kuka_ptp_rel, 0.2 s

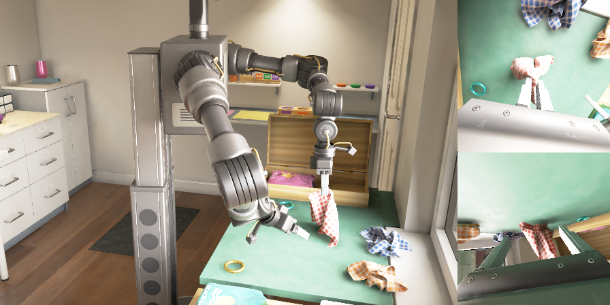R joints 41 61 -117 125 31 -25 40, 345 -212 93, 55 56 -61, -72 70 0, 99. L joints 86 -12 -107 80 -73 -6 -9, 465 -75 167, 7 -1 -100, -20 -98 0, 11. Torso joints 802. Base. Camera 209 -1473 742, -4 95 -31, 100 4 1

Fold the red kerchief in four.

R: PTP_REL {A1 -0.71, A2 -0.96, A3 0.32, A4 -0.74, A5 1.19, A6 0.33, A7 -0.41}
R: GRIP(60.0)
L: PTP_REL {A1 0.62, A2 -0.10, A3 -1.05, A4 0.31, A5 0.95, A6 0.66, A7 2.46}
L: GRIP(6.7)
SET_torso({t1 5.9})
